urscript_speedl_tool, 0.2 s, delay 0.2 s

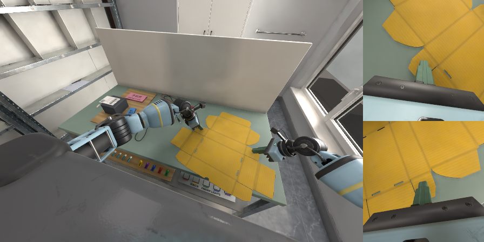R 374 544 322, -42 82 40, 69 0 72, 0. L 117 547 480, 55 83 6, 11 0 -99, 0. Base. Camera 1425, 0 71 70, 100 0 0

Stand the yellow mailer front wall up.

speedl(in_tool([0.004, -0.018, 0.017, 0.00, 0.00, 0.00]), a=5) # right
rq_move(254) # right
speedl(in_tool([-0.038, 0.024, -0.011, 0.00, 0.00, 0.00]), a=5) # left
rq_move(254) # left
set_base([0.000, 0.000, 0.00])
